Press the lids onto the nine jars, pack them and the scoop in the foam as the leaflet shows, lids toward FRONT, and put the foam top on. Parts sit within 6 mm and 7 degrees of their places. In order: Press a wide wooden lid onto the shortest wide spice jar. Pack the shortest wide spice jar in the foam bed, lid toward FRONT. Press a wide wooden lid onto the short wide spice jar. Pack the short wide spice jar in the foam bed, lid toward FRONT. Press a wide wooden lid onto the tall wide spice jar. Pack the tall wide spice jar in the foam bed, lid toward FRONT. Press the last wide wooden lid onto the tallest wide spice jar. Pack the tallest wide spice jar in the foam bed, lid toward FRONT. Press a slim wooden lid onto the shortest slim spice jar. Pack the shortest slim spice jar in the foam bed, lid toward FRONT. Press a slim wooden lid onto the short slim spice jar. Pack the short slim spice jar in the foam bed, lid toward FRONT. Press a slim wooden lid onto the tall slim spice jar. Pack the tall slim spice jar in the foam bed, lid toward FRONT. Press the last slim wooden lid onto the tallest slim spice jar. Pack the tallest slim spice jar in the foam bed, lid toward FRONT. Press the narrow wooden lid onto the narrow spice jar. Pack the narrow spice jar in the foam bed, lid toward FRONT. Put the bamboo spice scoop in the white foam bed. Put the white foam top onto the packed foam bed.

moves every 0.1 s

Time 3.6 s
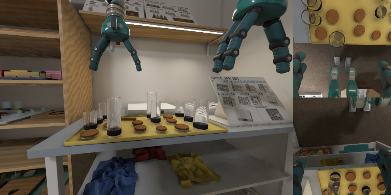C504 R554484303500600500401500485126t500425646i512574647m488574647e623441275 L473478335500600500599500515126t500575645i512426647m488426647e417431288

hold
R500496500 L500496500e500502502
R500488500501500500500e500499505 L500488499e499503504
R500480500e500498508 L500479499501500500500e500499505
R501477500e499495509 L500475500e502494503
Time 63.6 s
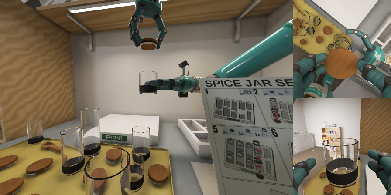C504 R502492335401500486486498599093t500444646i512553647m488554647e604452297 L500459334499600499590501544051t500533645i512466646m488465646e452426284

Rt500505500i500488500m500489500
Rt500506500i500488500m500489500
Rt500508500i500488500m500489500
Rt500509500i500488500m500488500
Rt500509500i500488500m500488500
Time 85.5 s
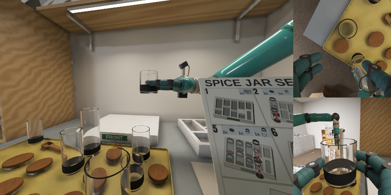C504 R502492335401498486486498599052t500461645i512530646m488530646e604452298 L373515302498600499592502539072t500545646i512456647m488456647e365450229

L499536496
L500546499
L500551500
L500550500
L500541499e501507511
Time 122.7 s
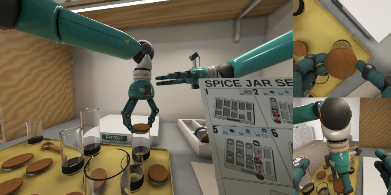C504 R514488337402511486486500599120t500431646i512568647m488568647e615454289 L494526330497600499584503553051t500533644i512466646m488465646e431457295

L500487500
L500495500
L500499500
hold
L500498500
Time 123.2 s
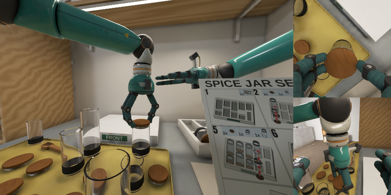C504 R514488337402511486486500599120t500431646i512568647m488568647e615454289 L494523330497600499584503553051t500533644i512466646m488465646e431456294

L501489500
L503477502
L505462503
L507452504
L508447504
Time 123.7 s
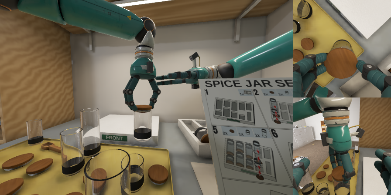C504 R514488337402511486486500599120t500431646i512568647m488568647e615455289 L496508331498600499584503553051t500533644i512466646m488465646e434449293

L508446504
L508447504
L507451504
L505461503
L503473502
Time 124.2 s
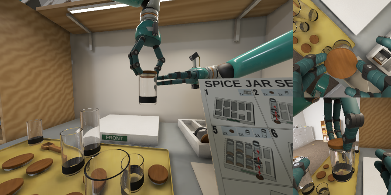C504 R514488337402511486486500599120t500431646i512568647m488568647e614455289 L500481333498600499584503553051t500533644i512466646m488465646e443437290

L502486501
L501496501
hold
hold
hold
hold
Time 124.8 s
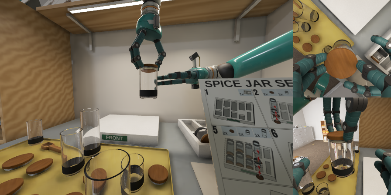C504 R514488337402511486486500599120t500431646i512568647m488568647e615455289 L500477334498600499585503553051t500533644i512466646m488465646e445435289

R488503498501500501500t500510500i500492500m500492500
R477505497t500514500i500488500m500488500
R475505497501500501500i500488500m500488500
R479504497i500489500m500489500
R487502497t500504500i500488500m500488500
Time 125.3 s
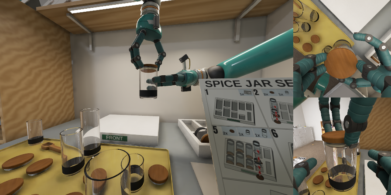C504 R503490335401509486486498599091t500445646i512553647m488553647e611457293 L500478334498600499584503553051t500533644i512466646m488465646e445435289

Rt500503500i500488500m500488500
Rt500505500i500488500m500488500
Rt500507500i500488500m500488500
Rt500509500i500488500m500488500
Rt500509500i500488500m500488500
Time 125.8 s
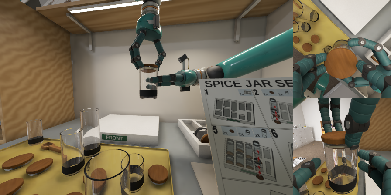C504 R503490335401509486486498599065t500454646i512535647m488535647e610457293 L500478334498600499584503553051t500533644i512466646m488465646e445435289

Rt500509500i500494500m500494500
Rt500509500i500501500m500495500
Rt500512500m500501500
Rt500506499i500492499m500493499
Rt500520495i500478495m500479495
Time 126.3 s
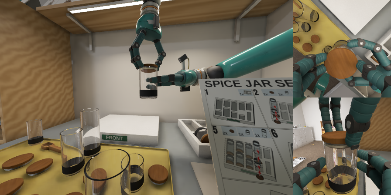C504 R503490335401509486486498599055t500462646i512534647m488533647e610457293 L500477334498600499584503553051t500533644i512466646m488465646e445435289

Rt500534488i500466489m500467489
Rt500539485i500466488m500466488 L500500500t500470490i500525494m500526494
Rt500541484i500465487m500466487 Lt500489498i500509499m500509499
Lt500501500i500499500m500499500
Lt500502500i500498500m500498500
Lt500503500i500497500m500497500
Lt500503500i500497500m500497500
Lt500509501i500492500m500492500
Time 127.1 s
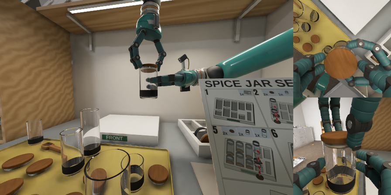C504 R503490335401509486486498599051t500463645i512531646m488530647e610457293 L500477334498600499584503553058t500537645i512462647m488461647e445435289

Li500494500m500494500
Lm500496500
Li500499500
L500498500
L500487500
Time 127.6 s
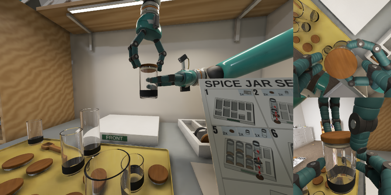C504 R503490335401509486486498599051t500463645i512531646m488530647e610457293 L500477334498600499584503553072t500545646i512456647m488456647e445435289

L496477499
L476479497e482486494
R501500501 L454488494
R506501505504497496500 L443501493
R514503511508493492500 L443513493
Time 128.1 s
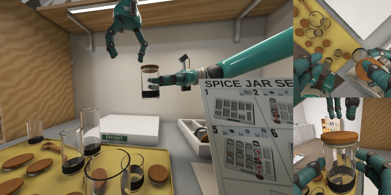C504 R505490337402514484483495598051t500463645i512531646m488530647e610456293 L480471331498600499584502553072t500545646i512456647m488456647e430431286

R524505518513488488500 L446522494
R532507523518485484500 L447527494
R535507526521483481500e478485512 L446528494
R536507526522481479500e472484515 L446528494
R536507526522480479500 L447528494
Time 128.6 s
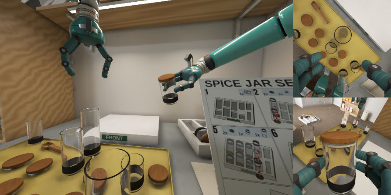C504 R524495349421553468449473581051t500463645i512531646m488530647e600449299 L451485328498600499584502553072t500545646i512456647m488456647e402439278

R537508526523480479500 L447529494e461512476
R537509527523481479500 L447528493
R538512527523481479500 L447528493
R540516528522481480500 L447529494500500500500
R542519529521482481500 L447528494
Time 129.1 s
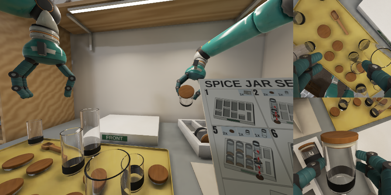C504 R543501363456586475417471548051t500463645i512531646m488530647e588446304 L424500324498600499584502553072t500545646i512456647m488456647e382447264

R542522528519484483500 L448527494
R542525528517485484500 L451526494
R541529527515487486500 L461521495
R539531527514489488500 L473514497
R539531526512490489500 L486507499
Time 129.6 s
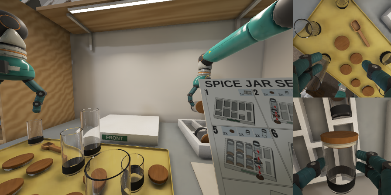C504 R569517380488599499402489515051t500463645i512531646m488530647e585451307 L400513321498600499585502553072t500545646i512456647m488456647e373452253

R536529523511491490500 L496502500
R527523518509493492500
R518516512506495495500
R508507506
R503502502501499499500
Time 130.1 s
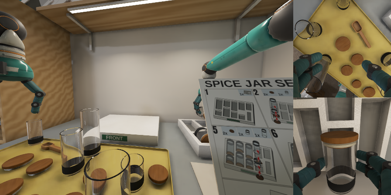C504 R580526388498600509400498505051t500463645i512531646m488530647e585457308 L400513321498600499584502553072t500545646i512456647m488456647e373452253

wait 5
R499499500
hold
R500499500
hold
hold
R499507499506500499500 L500511501
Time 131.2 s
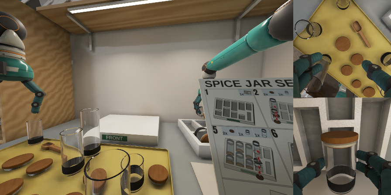C504 R580526388499599511400498505051t500463645i512531646m488530647e585457308 L400513321498600499584502553072t500545646i512456647m488456647e373452253

R498514498512500499500e525481486 L499523502500500499500e501505502
R498515497509500500500 L500537502e500509504
R498513497 L500546501e500513505
R499512496 L500552500
R500512495499500500500 L500550500
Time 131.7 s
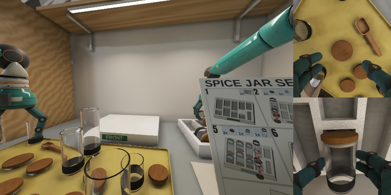C504 R579534387499598521400498505051t500463645i512531646m488530647e593453304 L400536322499600498585502553072t500545646i512456647m488456647e373458255

R501510498497500500500 L500541500
R500511502494500500500 L500530500
R500513504492500500500 L500522500
R500514505493500501500 L500517500
R500508503496500501500 L500509500
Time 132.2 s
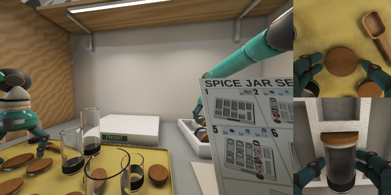C504 R579540388498599510400498505051t500463645i512531646m488530647e585463309 L400551322498600499584502553072t500545646i512456647m488456647e374465258

hold
hold
hold
Rt500531490i500474492m500473491 Lt500496500i500504500m500504500
Rt500511498i500491498m500491498 Lt500488500i500512500m500512500
Rt500499500i500501500m500501500 Lt500488500i500512500
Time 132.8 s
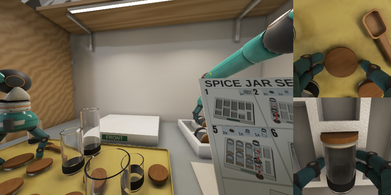C504 R579540388499600510400498505052t500462645i512531646m488530647e584464309 L400551322498600499585502553064t500541646i512460647m488459647e374466258

Rt500498500i500502500m500502500 Lt500488500i500512500m500512500
Rt500498500i500503500m500503500 Lt500493499i500505499m500505499
Rt500498500i500503500m500503500 Lt500477493i500516496m500516496
Rt500498500i500503500 Lt500463486i500527492m500527492
Rt500497500i500503500 Lt500460483i500531490m500530490
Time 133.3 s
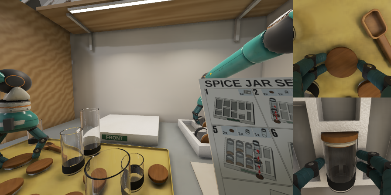C504 R579540388498600510400498505058t500459645i512534646m488534647e584464309 L400551322498600499585502553052t500534645i512465647m488465647e373466258

R500499500i500503500 L500498500t500460482i500534489m500533489
R500489500 L500487500
R500476500t500499500 L502472499
R497464498499501501500t500503500i500502500m500504500 L507456496t500461483
R491459493497502502500 L513445493
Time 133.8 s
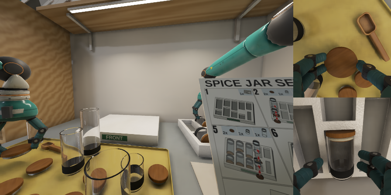C504 R579531387498600509400497505062t500457645i512537646m488535647e585459308 L401539321498600499585502553051t500533645i512465646m488465647e373461256

R479461485494504505500 L520442490
R468467476491507508500 L527448486e503478495
R460472471488509511500 L539466480e505482501
R459475469487510512500t500501500 L551484474
R458476468485512514500 L557492472
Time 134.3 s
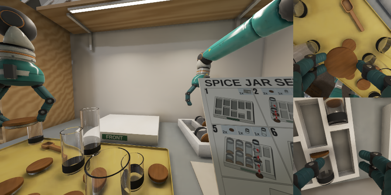C504 R561513374482598493403484520062t500460645i512538646m488538647e588447305 L420516312498600499584502553051t500533645i512465646m488465647e374451255

R459477468482513516500e503493496 L557493472
R460478470479515518500e501498499 L556493472
R462480471477517520500 L556493472
R466483473476518521500 L557493471
R470485475476519522500 L557493471
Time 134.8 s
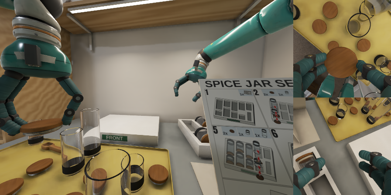C504 R539501356445578469423469556061t500460645i512538646m488538647e592447303 L451513296498600499585502553051t500533645i512465646m488465647e384448267

R473486478476519523500 L556493472e538488531
R474487479476519523500 L556493472e544488531
R474488479476519522500 L556494472e550490530
R475488479476519522500 L553496473e552489525
R475488479476518522500 L542498478
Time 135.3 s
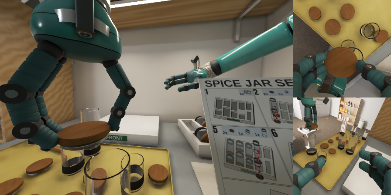C504 R523493344410531469462479590061t500460645i512538646m488538647e606453296 L482509281498600500585502553051t500533645i512465646m488465647e409441284

R476488480478517520500 L530498485
R480492484483514515500 L515499492499500499500
R486495488488510511500
R492497493494505506500 L500500501
hold
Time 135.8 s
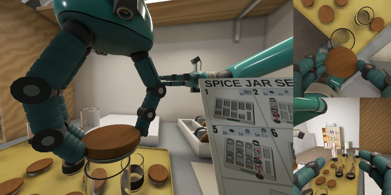C504 R514488337401501486486500599061t500460645i512538646m488538647e614458290 L490509277498600499585502553051t500533645i512465646m488465647e418440287

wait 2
R500501500
hold
R500501500
R499501500
hold
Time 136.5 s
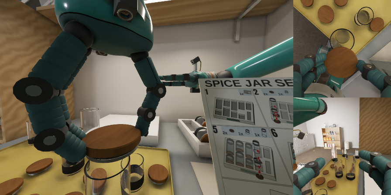C504 R513488337401500486486500599061t500460645i512538646m488538647e614458290 L490509277499600499585502553051t500533645i512465646m488465647e418440287

hold
hold
Rt500492500i500509500m500508500 L494507508500500501500
Rt500483500i500517500m500517500 L489515516
Rt500476500i500524500m500524500 L490520516500500501500
Rt500479500i500523500m500523499 L494521511501500501500
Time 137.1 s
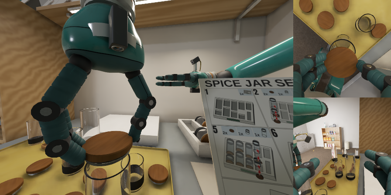C504 R513489337401500486486500599090t500446646i512553647m488553647e614458290 L487515282497600499585503553051t500533645i512465646m488465647e415445288

Rm500515499 L498517505
Rt500493500 L500513501
L500514500
Rt500498500m500501500 L500514500
L499513499
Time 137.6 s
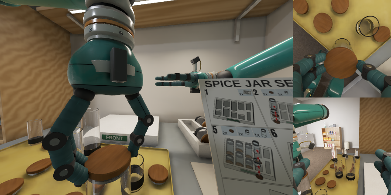C504 R513488337401500486486500599119t500431646i512568647m488568646e614458291 L486521284497600500585503553051t500533644i512465646m488465646e415449289

hold
hold
L499509500
L499503500e500497500
L499495499
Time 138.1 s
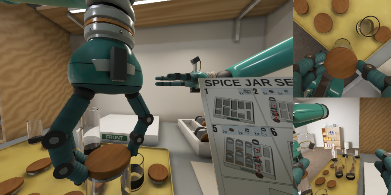C504 R513488337401500486486500599120t500431645i512568647m488568646e614457291 L486520284497600500585503553051t500533644i512465646m488465646e415447289

L500487499
L500482500
L500487500
hold
hold
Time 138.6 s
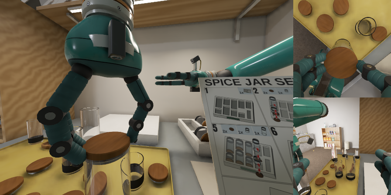C504 R513488337401500486486500599120t500431645i512568647m488568646e614457290 L486515284497600500585503553051t500533644i512465646m488465646e415444287

hold
L502488506
L504475513
L507462522
L509455530
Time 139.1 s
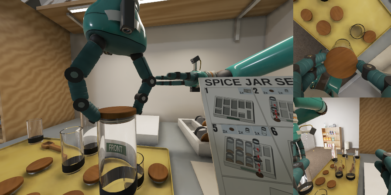C504 R513488337401500486486500599120t500431645i512568647m488568646e614457290 L488502291497600500584503553051t500533644i512465646m488465646e416440286

L512460540
L514468548
L515472553e527493505
L516473554e532493505
L515474552e537494505
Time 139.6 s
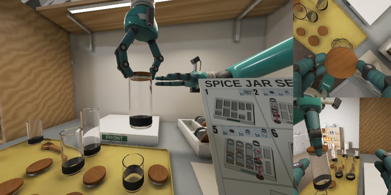C504 R513489337401500486486500599120t500431645i512568647m488568646e614458290 L496486318497600498585503553051t500533644i512465646m488465646e428436288

L514476550
L511480540
L508486528
L504493515
hold
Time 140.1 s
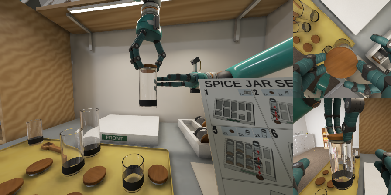C504 R513489337401500486486500599120t500431645i512568647m488568646e614458290 L500478334497600499585503553051t500533644i512465646m488465646e445435289

hold
hold
R490504498t500509500i500491500m500491500
R479506497t500513500i500488500m500487500
R475505496i500488500m500488500
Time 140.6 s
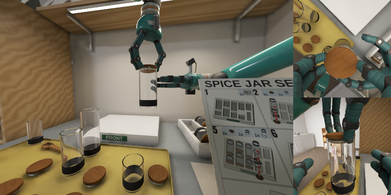C504 R508490336401500486486500599102t500440646i512559647m488559646e612459292 L500478334497600499585503553051t500533644i512465646m488465646e445435289

R478502497t500507500i500488500m500488500 L500499500
R487501498t500504500i500488500m500487500
Rt500504500i500488500m500487500
Rt500506500i500488500m500488500
Rt500508500i500488500m500488500
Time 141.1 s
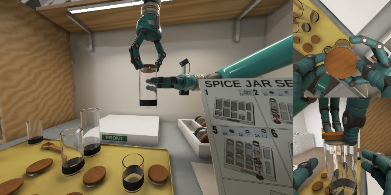C504 R503491335401500486486500599076t500448646i512542647m488541646e610460294 L500478334497600499585503553051t500533644i512465646m488465646e445435289

Rt500509500i500488500m500488500
Rt500509500i500488500m500488500
Rt500509500i500495500m500495500
Rt500509500i500501500m500501500
Rt500512500i500502500m500503500
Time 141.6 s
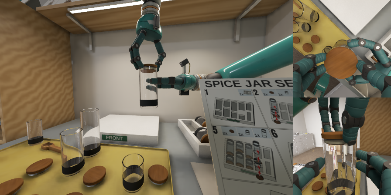C504 R503491335401500486486500599056t500460646i512534647m488533647e610460294 L500478334497600499585503553051t500533644i512465646m488465646e445435289

Rt500506499i500492499m500493499
Rt500519495i500478495m500477495 L500500500
Rt500533488i500466489m500466489
Rt500539485i500466488m500466488
Rt500541484i500466487m500466487
Lt500479495i500518497m500517497
Rt500540485 Lt500499500i500501500m500501500
Lt500502500i500499500m500499500
Lt500502500i500498500m500498500
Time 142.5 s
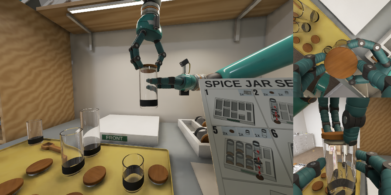C504 R503491335401500486486500599051t500463645i512531646m488530646e610460294 L500478334497600499585503553055t500536645i512463647m488463646e445435289

R500499500 Lt500503500i500497500m500497500
Lt500508500i500493500m500493500
Lt500509500i500493500m500492500
Li500496500m500495500
Lt500503501
hold
